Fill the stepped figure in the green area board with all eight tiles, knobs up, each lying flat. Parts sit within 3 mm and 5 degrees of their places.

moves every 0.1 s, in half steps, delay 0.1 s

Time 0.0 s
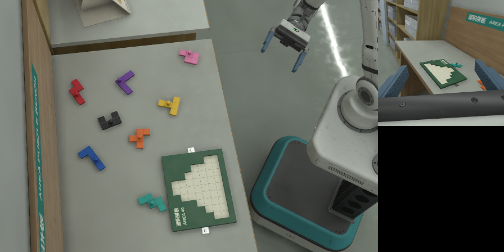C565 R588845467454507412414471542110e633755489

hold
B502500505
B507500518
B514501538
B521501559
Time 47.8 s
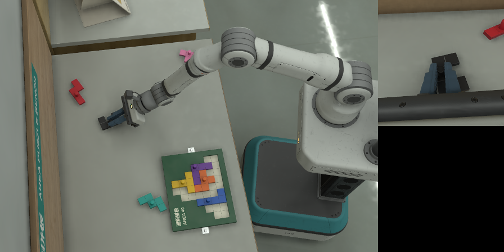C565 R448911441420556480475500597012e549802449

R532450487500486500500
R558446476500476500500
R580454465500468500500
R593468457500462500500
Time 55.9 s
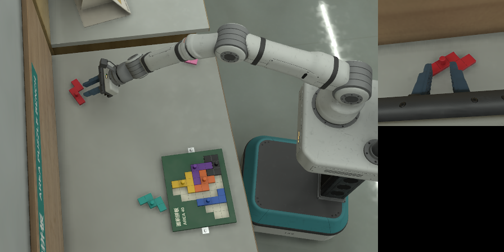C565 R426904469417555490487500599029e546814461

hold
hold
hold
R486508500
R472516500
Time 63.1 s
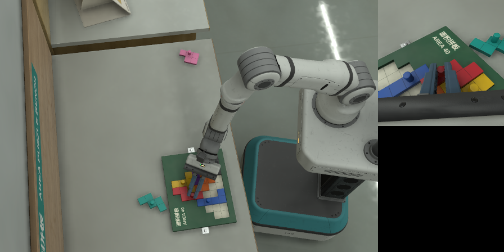C565 R520909372469555422407500537012e559786423

hold
hold
R500504500
R500508500
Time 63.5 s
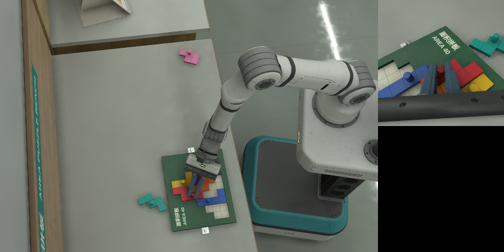C565 R520909372469556423407500537012e559785423

R500510500
hold
hold
R500490500
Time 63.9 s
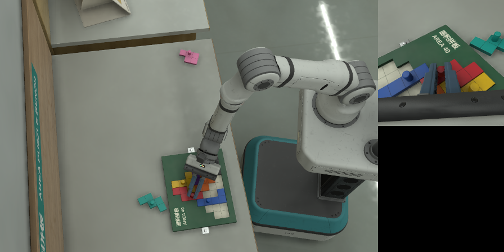C565 R520910372469555423407500537012e558787423

R500478500
R500478500
hold
hold
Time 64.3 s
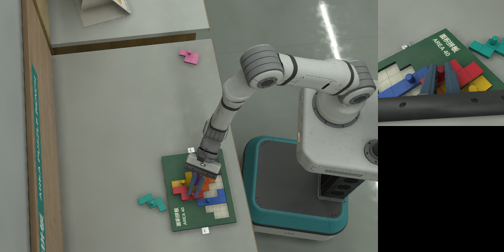C565 R521907373469556423407500537012e560784423

hold
hold
hold
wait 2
R502504500
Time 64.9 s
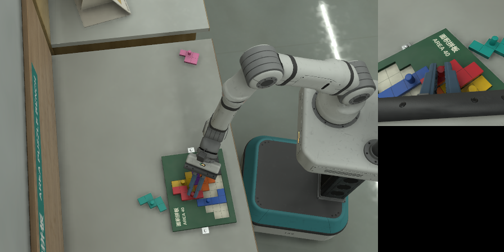C565 R520907373469556423407500537012e560784423

R500510500
R500512500
R500512500
R502512500
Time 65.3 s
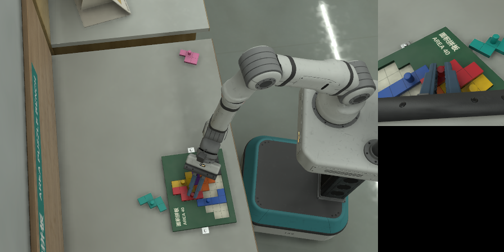C565 R520908373469556423407500537012e559785423

hold
hold
hold
R500502500500500498517
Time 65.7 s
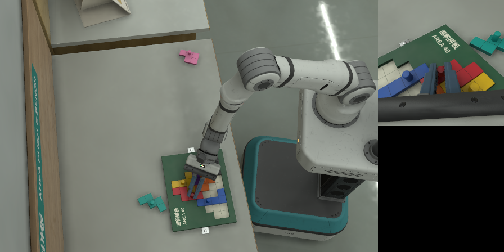C565 R520910373469556423407500537012e558786422

hold
hold
hold
hold
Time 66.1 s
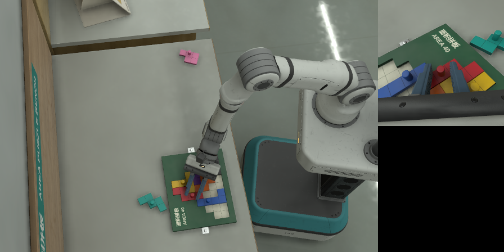C565 R520910373470556423407500537029e558787423

hold
R498482502
R490466503
R461452502500506500500
R433454504502510500500
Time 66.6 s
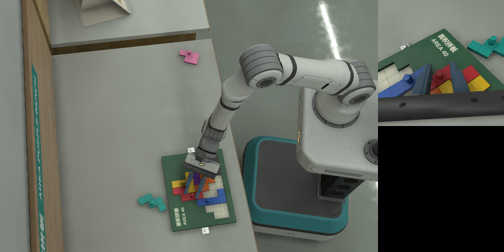C565 R519906373470556423407500537029e560784423

R404466506502512500500
R396482509502514498500
R404502508502514498500
R422514507502510500500
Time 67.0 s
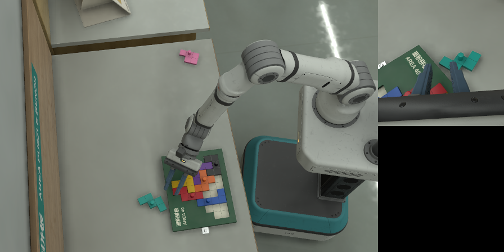C565 R500900374463557427411501545029e561782425

R453522505502506500500
R477522503
R494514499
hold
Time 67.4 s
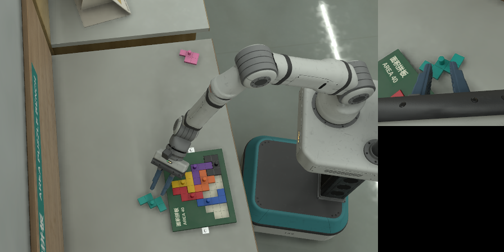C565 R491904375461558429412500548029e557787425

R500502500
hold
hold
R494508487
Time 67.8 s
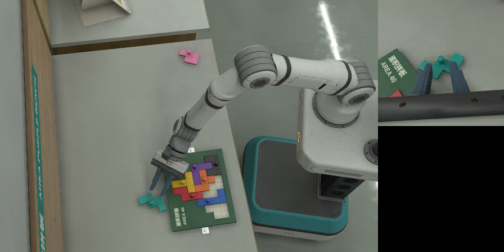C565 R491905375461558429412500548029e557788425

R487518476
R483528467
R482528469500502502492
R486520474
